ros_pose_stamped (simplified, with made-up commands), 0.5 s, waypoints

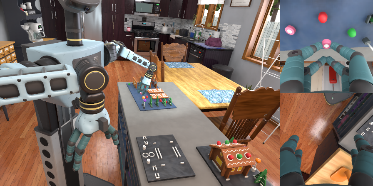R 332 -289 290, 0 0 -100, 36 93 0, 112, tips 19 -66 131, 19 66 131, -19 66 131, -19 -66 131. L 170 582 67, -28 -18 -94, 53 -85 0, 14, tips 19 15 130, 19 -15 130, -19 -6 130, -19 6 130. Base. Camera 557 -601 653, -29 86 -43, 93 35 8
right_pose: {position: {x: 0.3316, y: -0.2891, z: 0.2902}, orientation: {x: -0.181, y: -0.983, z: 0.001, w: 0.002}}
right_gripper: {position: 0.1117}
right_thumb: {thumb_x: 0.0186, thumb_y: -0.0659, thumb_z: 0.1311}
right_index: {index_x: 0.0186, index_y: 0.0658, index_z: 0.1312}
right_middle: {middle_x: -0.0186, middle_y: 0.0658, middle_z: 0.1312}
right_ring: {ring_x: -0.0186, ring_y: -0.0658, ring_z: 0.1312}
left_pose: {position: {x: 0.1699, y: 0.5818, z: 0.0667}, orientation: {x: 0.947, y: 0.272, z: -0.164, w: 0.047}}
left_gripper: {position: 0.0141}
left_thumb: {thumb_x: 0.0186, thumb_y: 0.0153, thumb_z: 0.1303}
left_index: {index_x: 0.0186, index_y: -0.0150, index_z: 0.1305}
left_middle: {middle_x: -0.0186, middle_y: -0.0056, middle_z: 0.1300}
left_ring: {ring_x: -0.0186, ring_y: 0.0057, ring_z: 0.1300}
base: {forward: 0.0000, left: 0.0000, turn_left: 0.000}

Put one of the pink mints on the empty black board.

right_pose: {position: {x: 0.3315, y: -0.2900, z: 0.2901}, orientation: {x: -0.181, y: -0.983, z: 0.000, w: 0.001}}
right_index: {index_x: 0.0186, index_y: 0.0657, index_z: 0.1312}
right_middle: {middle_x: -0.0186, middle_y: 0.0657, middle_z: 0.1312}
right_ring: {ring_x: -0.0186, ring_y: -0.0657, ring_z: 0.1312}
left_pose: {position: {x: 0.2018, y: 0.5076, z: 0.1356}, orientation: {x: 0.946, y: 0.271, z: -0.168, w: 0.049}}
left_gripper: {position: 0.0000}
left_thumb: {thumb_x: 0.0186, thumb_y: 0.0071, thumb_z: 0.1276}
left_index: {index_x: 0.0186, index_y: -0.0021, index_z: 0.1252}
left_middle: {middle_x: -0.0186, middle_y: 0.0054, middle_z: 0.1247}
left_ring: {ring_x: -0.0186, ring_y: -0.0053, ring_z: 0.1246}
base: {forward: 0.0002, left: -0.0003, turn_left: 0.000}
